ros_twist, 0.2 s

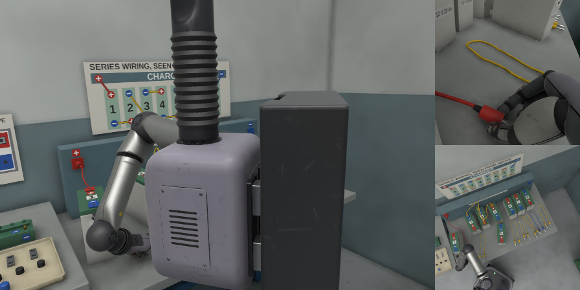R 365 -257 15, 43 -42 -80, -70 -72 0, 4, tips 12 27 104, 13 50 105, 6 37 56, -8 34 51. Base. Camera -119 422 503, 31 -92 -22, -95 -31 -4

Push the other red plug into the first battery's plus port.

twist: {linear: {x: -0.034, y: -0.033, z: -0.005}, angular: {x: 0.01, y: 0.00, z: -0.04}}
gripper: {position: 0.000}
thumb: {thumb_x: 0.000, thumb_y: 0.000, thumb_z: 0.000}
index: {index_x: 0.000, index_y: 0.000, index_z: 0.000}
middle: {middle_x: 0.000, middle_y: 0.000, middle_z: -0.008}
ring: {ring_x: 0.000, ring_y: 0.000, ring_z: -0.005}
cmd_vel: {linear: {x: 0.000, y: 0.000}, angular: {z: 0.00}}
